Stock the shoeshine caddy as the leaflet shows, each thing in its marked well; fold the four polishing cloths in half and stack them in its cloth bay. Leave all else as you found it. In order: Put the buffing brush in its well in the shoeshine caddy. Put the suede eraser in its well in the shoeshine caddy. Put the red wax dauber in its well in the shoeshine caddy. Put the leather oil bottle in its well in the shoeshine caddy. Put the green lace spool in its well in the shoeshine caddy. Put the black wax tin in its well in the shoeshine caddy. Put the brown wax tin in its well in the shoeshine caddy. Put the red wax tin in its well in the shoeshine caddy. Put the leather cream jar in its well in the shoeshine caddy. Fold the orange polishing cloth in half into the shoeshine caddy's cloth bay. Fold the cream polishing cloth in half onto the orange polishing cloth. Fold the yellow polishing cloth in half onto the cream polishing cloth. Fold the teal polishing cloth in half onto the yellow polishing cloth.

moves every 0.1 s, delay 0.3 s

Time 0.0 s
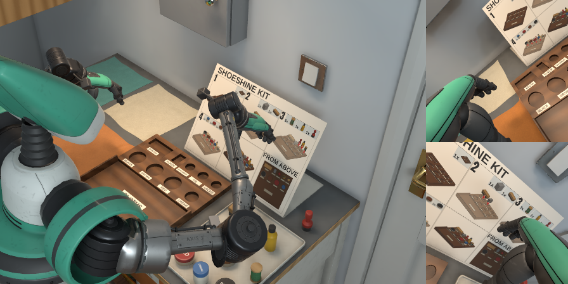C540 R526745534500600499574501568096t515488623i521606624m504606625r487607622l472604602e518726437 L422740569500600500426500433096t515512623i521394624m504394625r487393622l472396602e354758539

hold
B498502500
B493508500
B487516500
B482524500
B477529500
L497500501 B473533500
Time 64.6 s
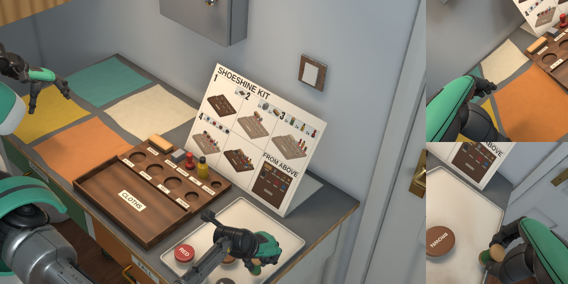C540 R531775458501600501574499567018t516529624i524563625m506560625r490541557l478541552e466707373 L380740576500600500426500433096t515512623i521394624m504394625r487393622l472396602e312758546

R488498539499499500500e515505521
R488499540e515504523
R487499539500499500500e514507525
R486501538500498500500
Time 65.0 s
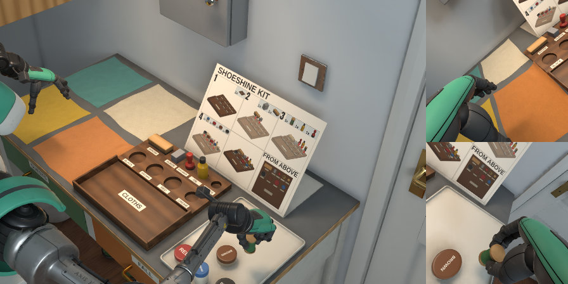C540 R527768471500600500573500568018t516529624i524563625m506561626r490542556l478541551e469708377 L380740576500600500426500433096t515512623i521394624m504394625r487393622l472396602e312758546

R487500539
R488500539500499500500
R488500539
R487499539501499500500
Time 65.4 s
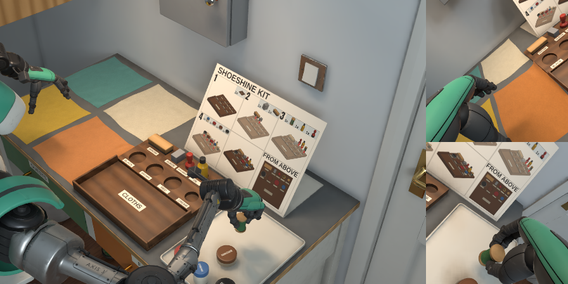C540 R521768487500600500572500570018t516529624i524563625m506561626r490542556l478541551e476711388 L380740576500600500426500433096t515512623i521394624m504394625r487393622l472396602e312757546

R487499539
R487499539500499500500e507502535
R487500539500499500500
R488500538500499499500
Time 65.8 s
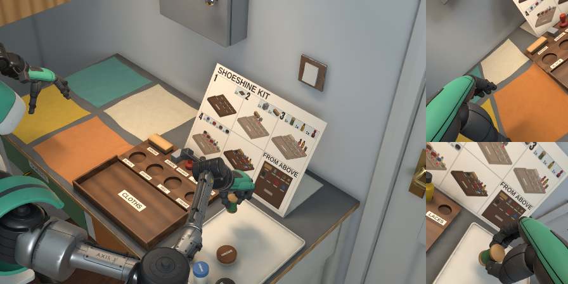C540 R516768504500600500571500570018t516529624i524563625m506561626r490542556l478541551e480715402 L380740576500600500426500433096t515512623i521394624m504394625r487393622l472396602e312758546

R488500538500499499500
R487499539500499500500
R487503538500499500500
R488508536
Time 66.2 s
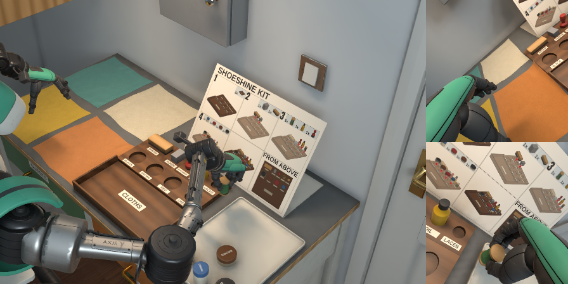C540 R511768521500600500570500571018t516529624i524563625m506561626r490542556l478541551e482717417 L380740576500600500426500433096t515512623i521394624m504394625r487393622l472396602e312758546

R492517524
R496523511501499500500e496507511
R499521503
R500514500
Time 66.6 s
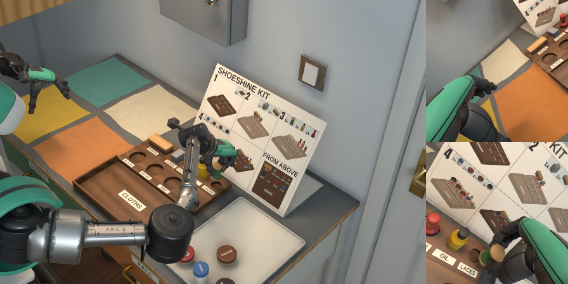C540 R505770537499600499569501572018t516529624i524563625m506561626r490542556l478541551e481719433 L380740576500600500426500433096t515512623i521394624m504394625r487393622l472396602e312758546

R499508499
hold
hold
hold
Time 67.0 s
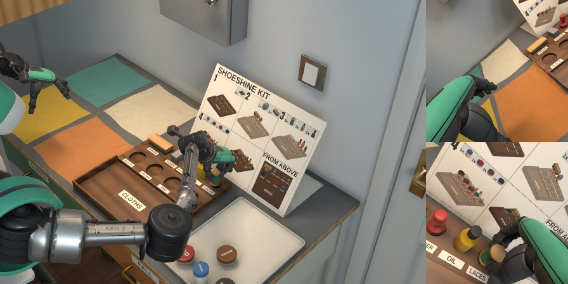C540 R505778539499600500568501573018t516529624i524563625m506561626r490542556l478541551e479722436 L380740576500600500426500433096t515512623i521394624m504394625r487393622l472396602e312757546

hold
R502500500
R503502500
R502503501
R500504500
R499504500
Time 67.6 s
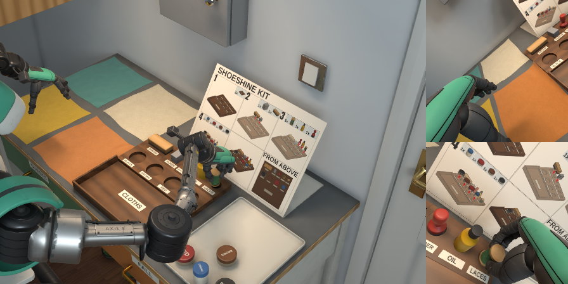C540 R505779539500600500568500573018t516529624i524563625m506561626r490542556l478541551e479722436 L380740576500600500426500433096t515512623i521394624m504394625r487393622l472396602e312757546

R500504500
R500503500t500516496r499501500
R500504500
R500504500
